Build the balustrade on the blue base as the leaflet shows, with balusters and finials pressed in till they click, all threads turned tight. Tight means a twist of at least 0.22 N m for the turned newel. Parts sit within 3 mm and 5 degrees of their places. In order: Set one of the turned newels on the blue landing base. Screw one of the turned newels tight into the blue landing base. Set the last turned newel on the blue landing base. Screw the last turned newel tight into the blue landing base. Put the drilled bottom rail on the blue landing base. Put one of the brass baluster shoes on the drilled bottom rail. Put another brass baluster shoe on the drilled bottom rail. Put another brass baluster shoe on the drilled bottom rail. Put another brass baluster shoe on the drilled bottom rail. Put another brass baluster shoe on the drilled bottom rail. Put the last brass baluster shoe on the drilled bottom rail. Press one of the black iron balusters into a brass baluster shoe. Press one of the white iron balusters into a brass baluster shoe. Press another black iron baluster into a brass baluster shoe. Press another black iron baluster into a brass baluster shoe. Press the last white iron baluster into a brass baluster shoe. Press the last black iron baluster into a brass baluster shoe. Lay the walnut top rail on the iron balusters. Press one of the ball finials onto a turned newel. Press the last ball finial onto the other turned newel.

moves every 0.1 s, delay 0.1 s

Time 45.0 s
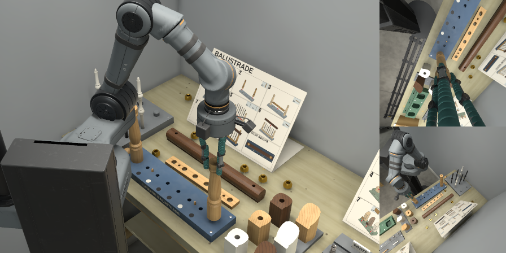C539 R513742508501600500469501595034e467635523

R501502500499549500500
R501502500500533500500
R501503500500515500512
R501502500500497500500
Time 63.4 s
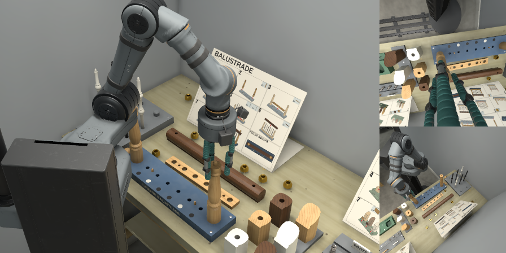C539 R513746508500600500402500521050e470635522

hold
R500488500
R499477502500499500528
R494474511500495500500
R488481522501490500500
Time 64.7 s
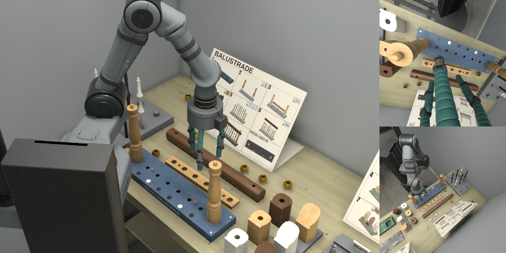C539 R506758533499600499404499471078e470638533

R496541527501481499500
R496541527501481499500
R496538525501482499500
R497535522500484499500
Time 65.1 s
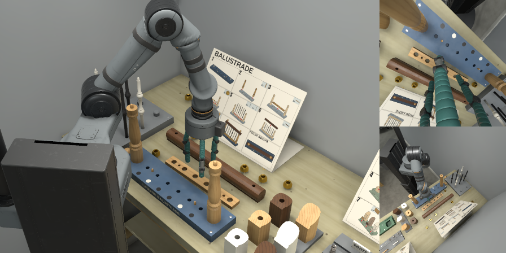C539 R504778547499600500419499442078e483651544

R498529516500489499500
R499522511501493500500
R499516505501496500500
R500513501
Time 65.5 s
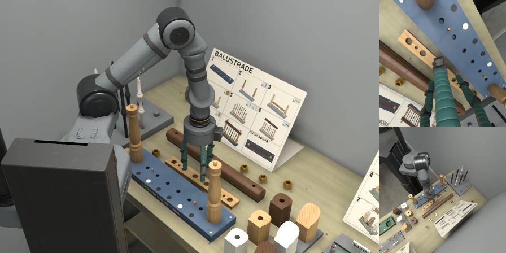C539 R503789553499600499428499430078e488659549

R500507500
R500502500
hold
hold
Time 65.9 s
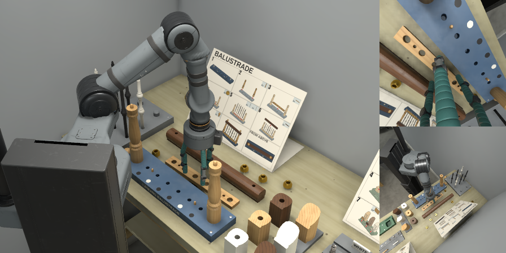C539 R503792553500600500429500429077e489662550

hold
hold
hold
R501504500
R501509500500499500500
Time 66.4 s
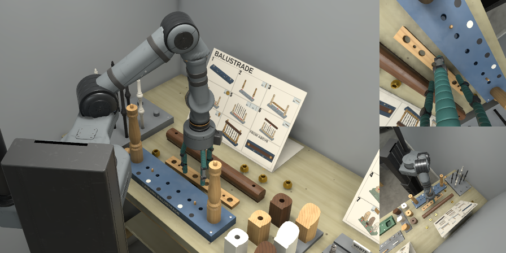C539 R503792553500600500429500429078e489662550

R501512500
R501512500
R500512500
R500512500
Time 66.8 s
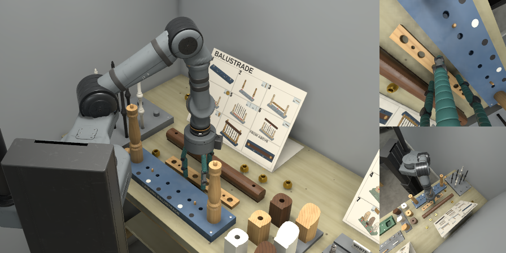C539 R503797553499600500430500429078e492666550

R500511500
R500509500500500499470
R500505500
R499502500
